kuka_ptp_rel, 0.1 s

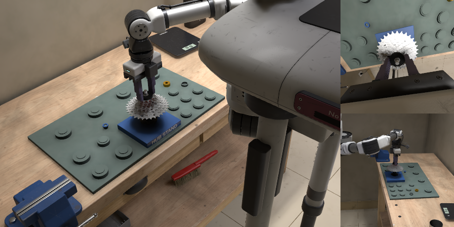R joints 65 109 -82 124 110 -86 58, 623 0 147, 0 0 -100, 2 -100 0, 39. Torso joints 662. Base. Camera -149 628 840, 57 -54 -62, -71 -70 -6

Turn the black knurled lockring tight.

PTP_REL {A1 0.15, A2 0.43, A3 -0.05, A4 0.10, A5 0.36, A6 0.33, A7 11.56}
GRIP(20.6)
